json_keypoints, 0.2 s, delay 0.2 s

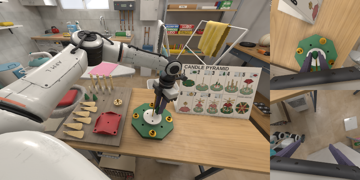R 222 -458 133, 0 0 -100, 1 -100 0, 128. L 519 119 81, -4 3 -100, -58 -81 0, 27. Base. Head 31 39. Camera 143 44 510, 66 40 -63, 52 -85 0
{"right": {"points": [221.8, -458.8, 252.6, 221.3, -384.4, 132.8, 222.6, -532.4, 132.3]}, "left": {"points": [522.9, 115.3, 200.7, 505.0, 99.7, 80.7, 532.3, 137.8, 80.8]}, "base": [0.0, 0.0, 0.000], "head": [0.547, 0.680]}

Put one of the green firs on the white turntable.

{"right": {"points": [221.8, -458.7, 252.6, 221.3, -384.3, 132.8, 222.7, -532.3, 132.4]}, "left": {"points": [522.4, 116.3, 190.4, 512.7, 110.9, 70.5, 524.4, 127.2, 70.4]}, "head": [0.545, 0.680]}
